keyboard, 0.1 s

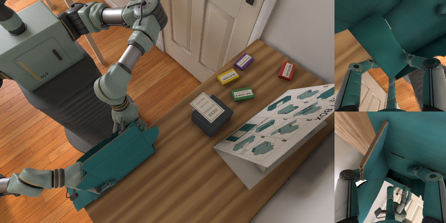R -264 754 124, 83 52 21, -31 12 94, 72, tips 0 -41 147, 34 32 145, -39 22 146. L -182 743 282, 10 98 -20, -82 -3 -57, 56, tips 0 38 145, 15 -24 143, -38 -16 147. Base. Camera 804, -7 90 43, 100 7 0

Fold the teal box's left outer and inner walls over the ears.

R> d1 f1 s1 i1 j1 z15 index 1 -1 0 L> x15 thumb 0 3 1 index 1 -3 1 middle -4 0 2
